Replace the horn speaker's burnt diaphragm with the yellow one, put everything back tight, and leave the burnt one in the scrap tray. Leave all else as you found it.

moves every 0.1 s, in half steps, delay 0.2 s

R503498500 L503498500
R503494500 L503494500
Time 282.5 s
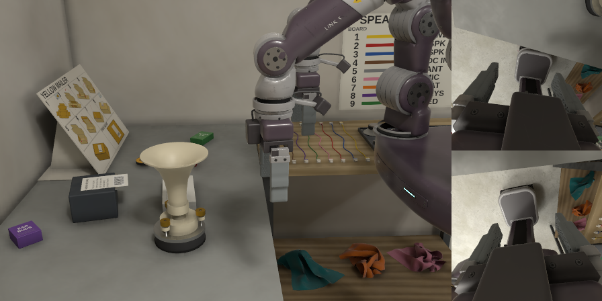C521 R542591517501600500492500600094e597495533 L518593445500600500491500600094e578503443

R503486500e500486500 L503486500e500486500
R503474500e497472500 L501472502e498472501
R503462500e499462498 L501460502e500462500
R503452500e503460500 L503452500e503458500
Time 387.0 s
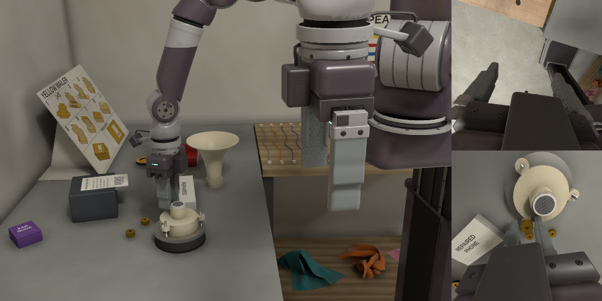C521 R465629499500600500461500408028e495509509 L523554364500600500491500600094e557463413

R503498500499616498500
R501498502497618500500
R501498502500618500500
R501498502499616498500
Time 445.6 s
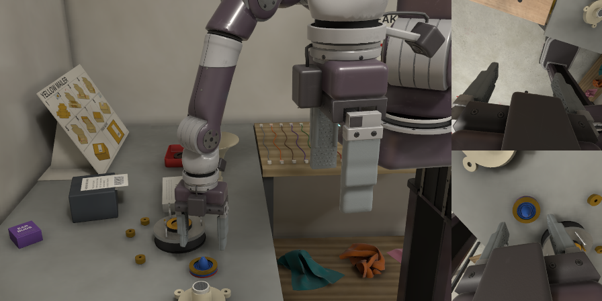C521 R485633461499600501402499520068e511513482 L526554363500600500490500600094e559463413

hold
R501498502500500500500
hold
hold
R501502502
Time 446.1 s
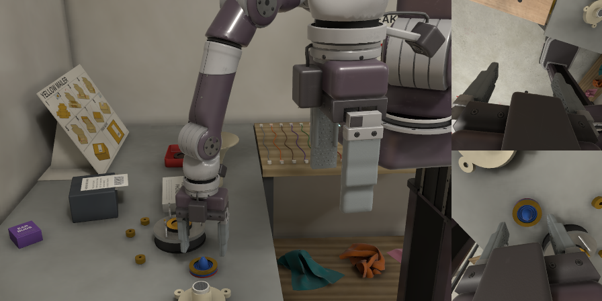C521 R486636461500600500402499520068e510516482 L526554363500600500490500600094e559463413

R501506502
R501516502
R500526503
R500532503
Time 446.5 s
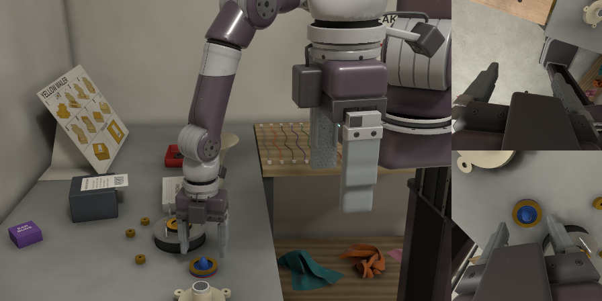C521 R486637461500600500402500520068e510517482 L526554363500600500490500600094e559463413

R501532502
R501524502
R501514502
R501506502
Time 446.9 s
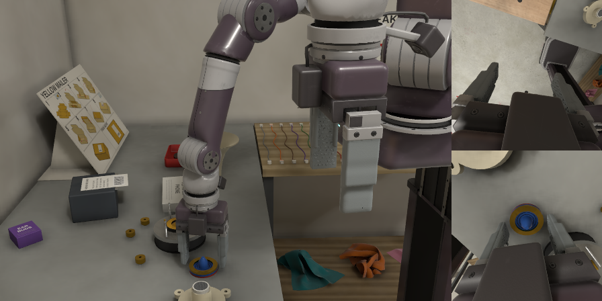C521 R485643461500600500402500520068e509523481 L526554363500600500490500600094e559463413

hold
hold
R501498502500500500482
hold
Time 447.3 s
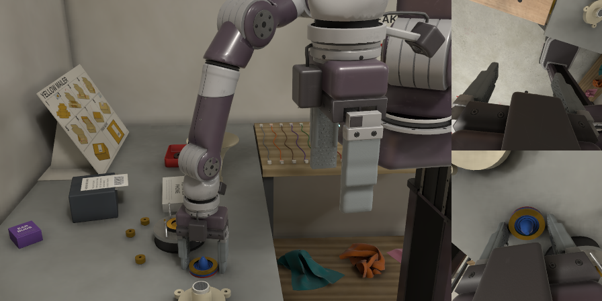C521 R485646461500600500402500520068e509525481 L526554363500600500490500600094e559463413

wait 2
R503496503500500500492
R503484503
R501466502
R501438502
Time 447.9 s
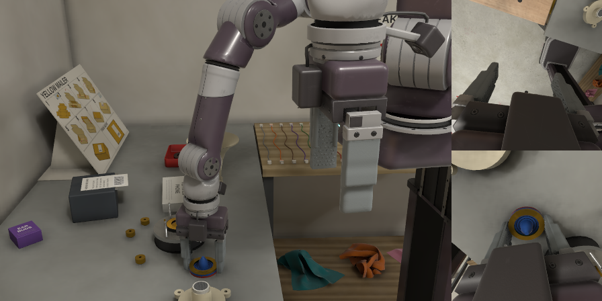C521 R485646461500600501402500520057e509525481 L526554363500600500490500600094e559463413

R501418507500502500500
R492424525500506500500
R483444545500512500500
R470470571500522497500
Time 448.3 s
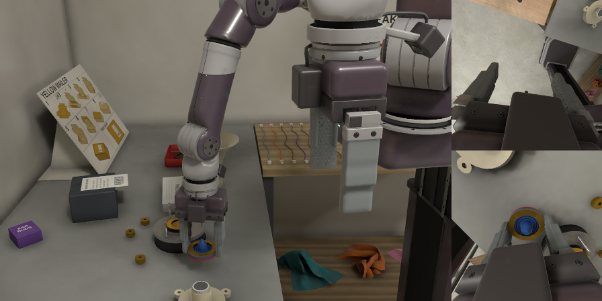C521 R485634461499600500402499521057e510514482 L526554363500600500490500600094e559463413

R459488590500528497500
R458498594500528500500
R461498588501526502500
R472498567501520502500
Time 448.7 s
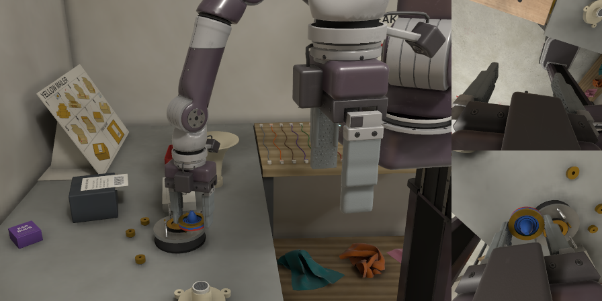C521 R480626472500600500405500532057e506507493 L526554363500600500490500600094e559463413

R483500542501512502500
R494500521501506502500
hold
hold
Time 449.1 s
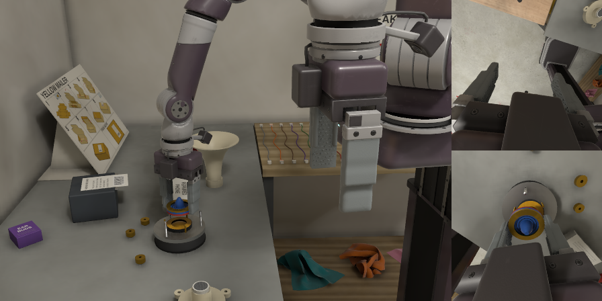C521 R472626489500600500413500549057e502506502 L526554363500600500490500600094e559464413

R501498502
hold
R501502502
R501504502
R501506502
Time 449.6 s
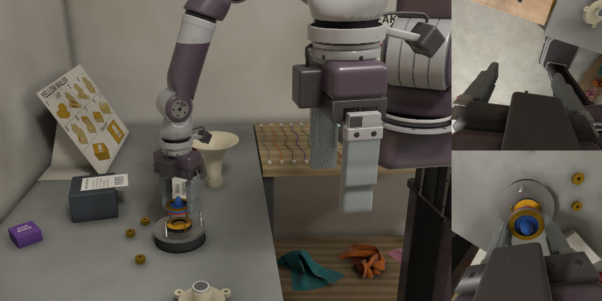C521 R472626489499600500413500549057e502506502 L526554363500600500490500600094e559464413

R501508502
R501510502
R501510502
R501508502
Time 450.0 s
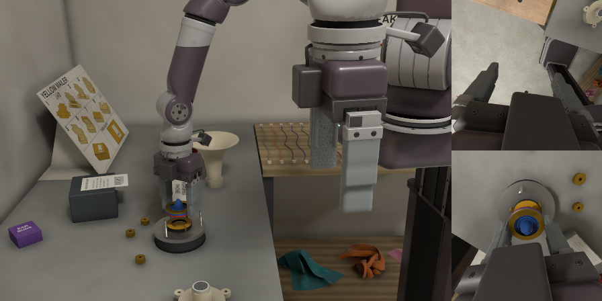C521 R472628489500600500413500549057e501508502 L526554363500600500490500600094e559464413

R503508503
R503508503
R501508502
R501508502
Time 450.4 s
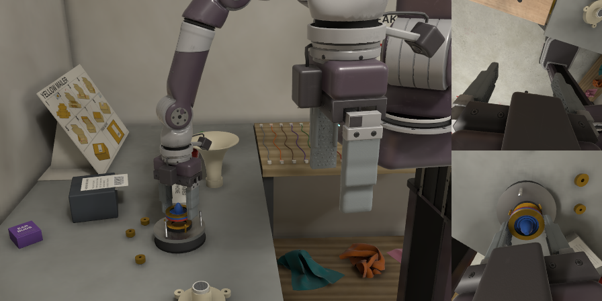C521 R472631489499600500413500549057e500510502 L526554363500600500490500600094e559463413

R501508502
R501508502
R501508502
R501510502
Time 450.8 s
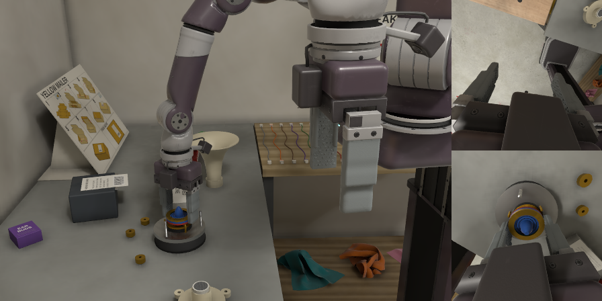C521 R472633489500600500413500549057e500512501 L526554363500600500490500600094e559464413

R501508502
R501506502
hold
R503504503
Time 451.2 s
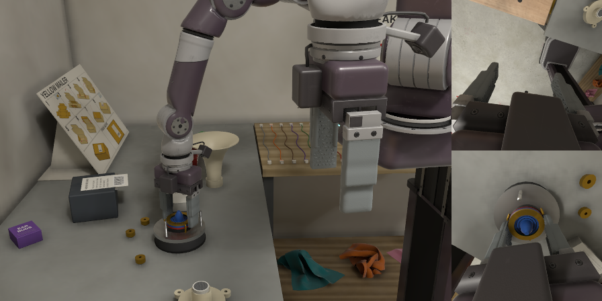C521 R472635489500600500413500549057e499514501 L526554363500600500490500600094e559464413

hold
R501498502
hold
hold
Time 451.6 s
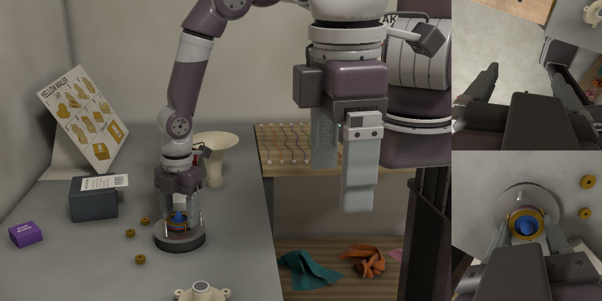C521 R472635489499600500413500549057e499514501 L526554363500600500490500600094e559464413

hold
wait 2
R503498503500500500511
hold
hold
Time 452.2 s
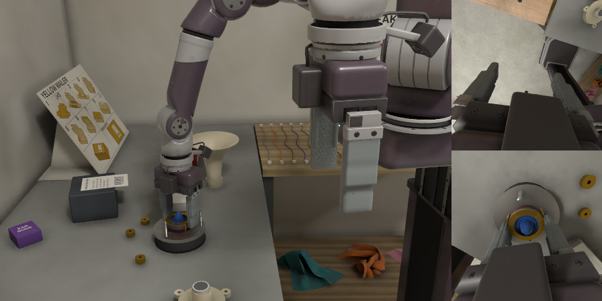C521 R472635489499600500413500549057e499514501 L526554363500600500490500600094e559464413

R501490502
R501478502
R504466502
R504460502
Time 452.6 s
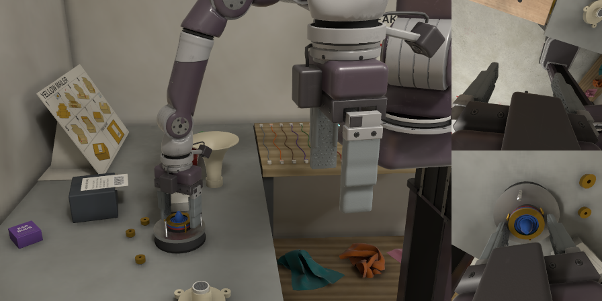C521 R472635489500600500413500549068e499513501 L526554363500600500490500600094e559464413

R502466493500498500500
R505482481499494498500
R512494457499490498500
R517498429500484500478
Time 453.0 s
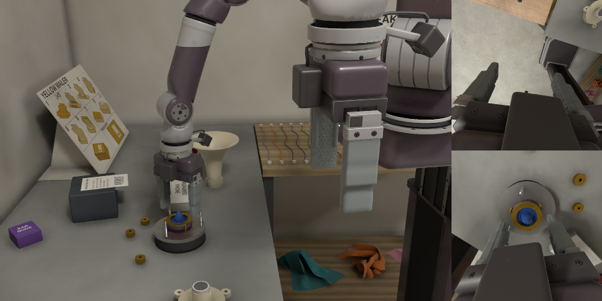C521 R472627489499600500413499549068e502507502 L526554363500600500490500600094e559464413

R522498410500478500500
R525498400500476500500
R526498396500476500500
R526496396499476498500
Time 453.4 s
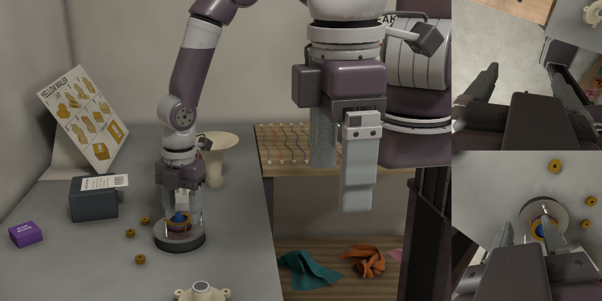C521 R474627477500600500408500540050e505508493 L526554363500600500490500600094e559464413

R526498396497476500500
R526498396497476500500
R525500400499478498500
R523504404497478500500
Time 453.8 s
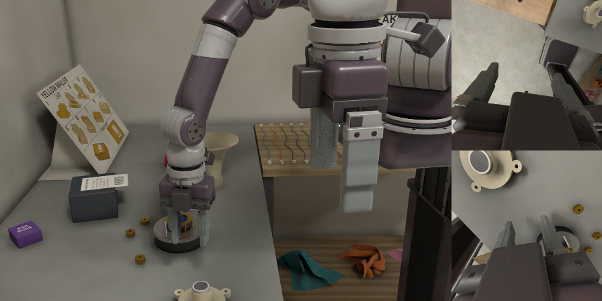C521 R480627454500600501403500523046e511513480 L526554363500600500490500600094e559463413

R521508424497482500500
R515510449497488500500
R509508472498492501500
hold
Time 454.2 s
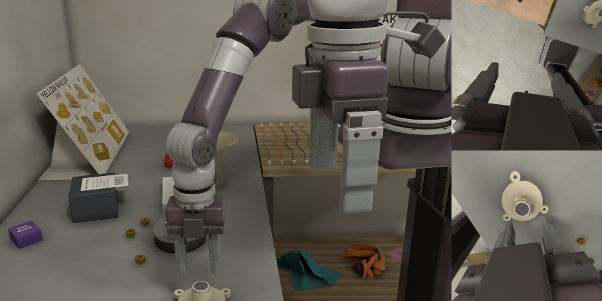C521 R485628431501600501400501505046e516522470 L526554363500600500490500600094e559463413

hold
hold
hold
R500500500
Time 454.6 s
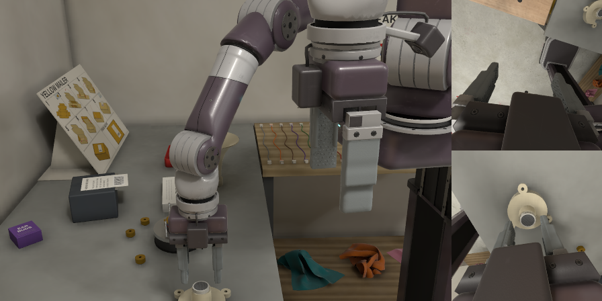C521 R486629427500600501400500501046e518525468 L526554363500600500490500600094e559463413

R500506500
R500516503
R500526503
R501530502
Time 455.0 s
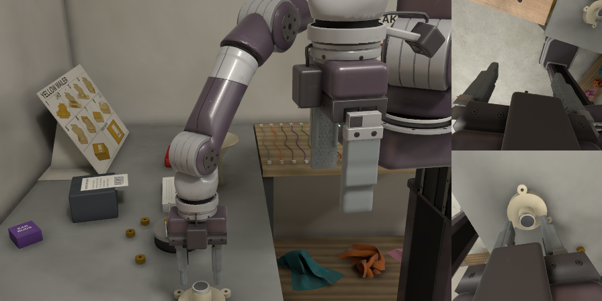C521 R486630427500600500400500501046e517526468 L526554363500600500490500600094e559463413

R503530503
R501524502
R501514502
R501506502
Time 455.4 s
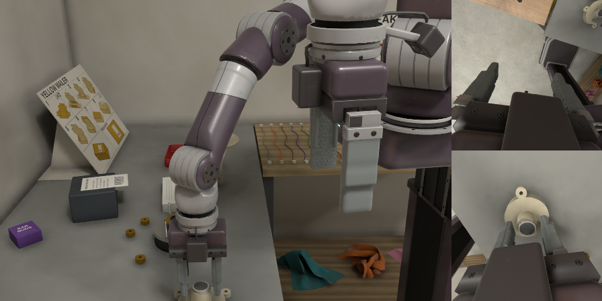C521 R485636427500600501400500501046e517532468 L526554363500600500490500600094e559463413

hold
hold
hold
R503498503500500500479
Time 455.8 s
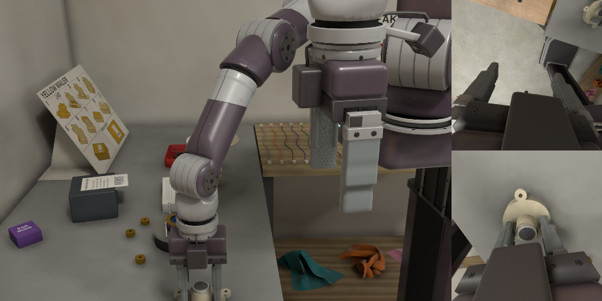C521 R485639427500600500400500501046e517534468 L526554363500600500490500600094e559463413

hold
hold
hold
R501490507500502500500
R498476517500504500500
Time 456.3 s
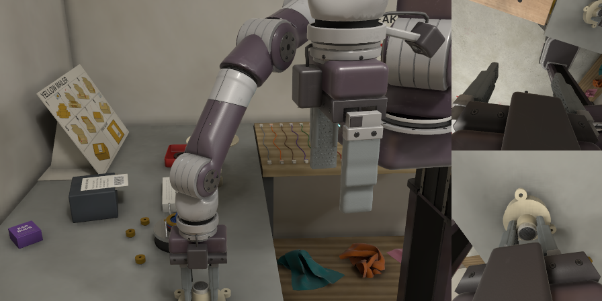C521 R485639427500600500400500501034e517534468 L526554363500600500490500600094e559463413

R492450538498508501500
R486422568500516500500
R482416592502520499500
R479430604502524499500
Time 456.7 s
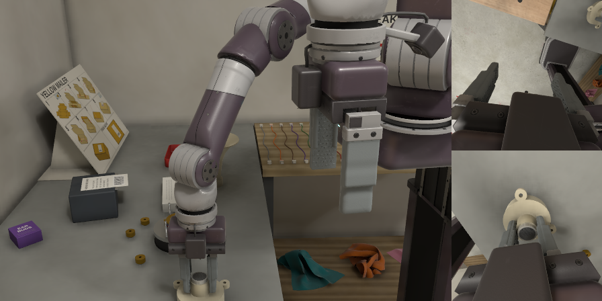C521 R484634431500600500400500505034e516526470 L526554363500600500490500600094e559463413

R477456609502526499500
R477480609502524499500
R477494609502524499500
R476498610502526499500
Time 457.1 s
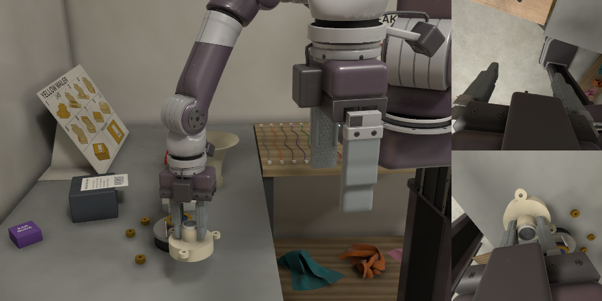C521 R480620449500600499402500520034e512507482 L526554363500600500490500600094e559463413

R477498609503524500500
R481498603503522500500
R484498585500520500500
R489498560500514500500
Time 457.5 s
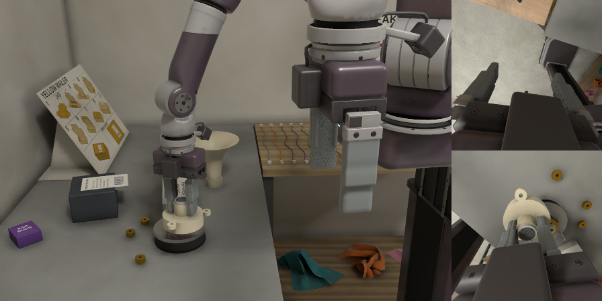C521 R474619475500600499408501539034e507502495 L526554363500600500490500600094e559463413

R494498533501508502500
R499498514
hold
hold
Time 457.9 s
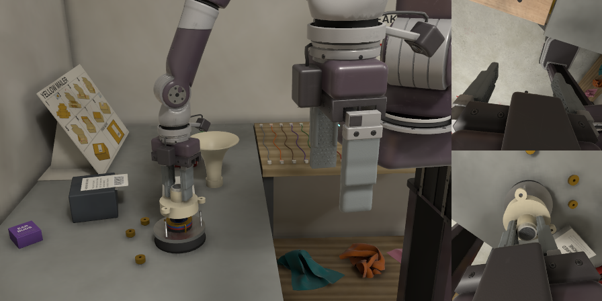C521 R471619488500600499413500549034e504501503 L526554363500600500490500600094e559464413

hold
hold
R500502503
R500506503
R503508503
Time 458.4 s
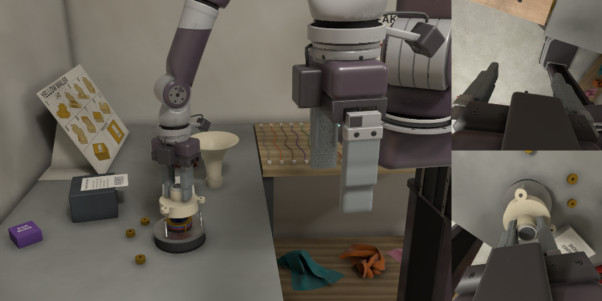C521 R471619488500600500413500549034e504501503 L526554363500600500490500600094e559464413

R503508503
R501508502
R501508502
R501508502
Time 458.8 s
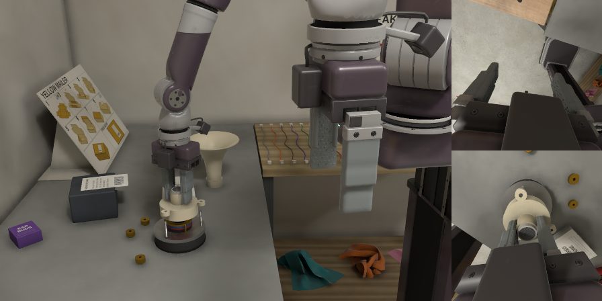C521 R471621489500600500413500549034e503502503 L526554363500600500490500600094e559464413

R501508502
R501508502
R501508502
R503508503
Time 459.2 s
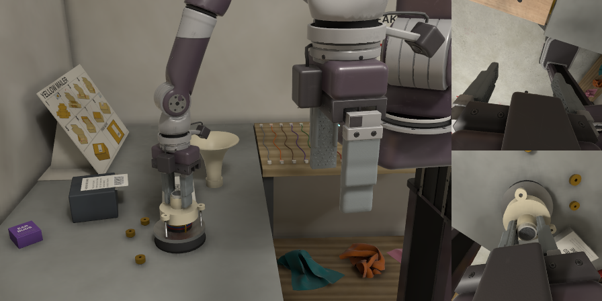C521 R471624489500600500413500549034e502505502 L526554363500600500490500600094e559464413

R503508503
R503508503
R504508502
R504508502
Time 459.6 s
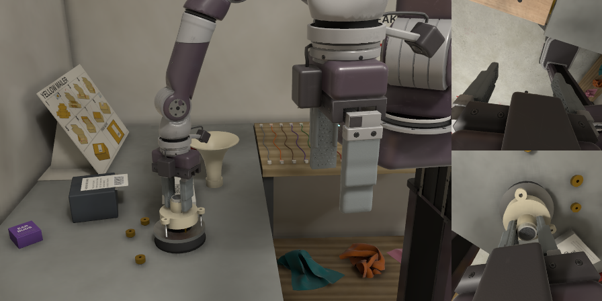C521 R471626489500600499413500549034e502506502 L526554363500600500490500600094e559463413

R503508503
R503508503
R503508503
R504504502
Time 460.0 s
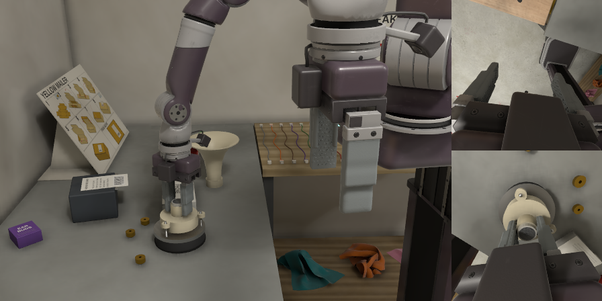C521 R471628489500600499413500549034e501508502 L526554363500600500490500600094e559463413

R504502502
hold
hold
R501498502
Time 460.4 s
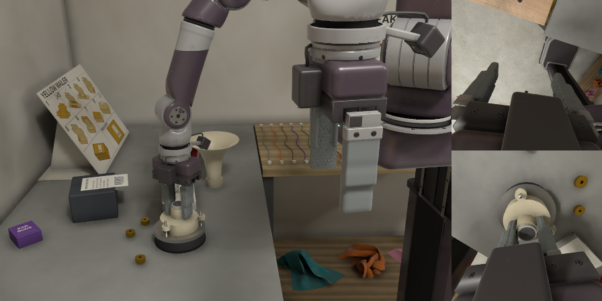C521 R471630489500600500413500549034e501510502 L526554363500600500490500600094e559463413

hold
hold
hold
R501498502500500500512
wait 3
R503496503
